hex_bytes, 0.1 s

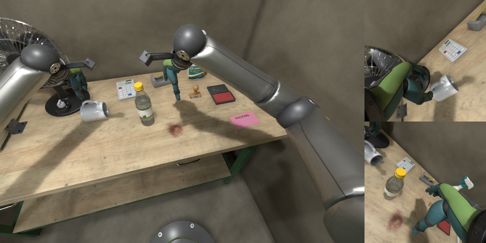R -36 353 447, 0 100 0, -37 0 93, 96, tips 15 -12 123, 21 106 124, 4 106 125, -13 107 122, -28 104 102. L -397 396 470, -14 99 0, 26 4 -97, 37, tips 15 -20 124, 24 -72 126, 6 -72 125, -10 -40 67, -21 -39 60. Camera 565, 0 78 63, 100 0 0

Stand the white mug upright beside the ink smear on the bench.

80080080080080080000080080080080080080080080080080080080080080080081C7EE84E80480080EAA18077C87FA7F981A7FA7FE8297F98008008008078027F0
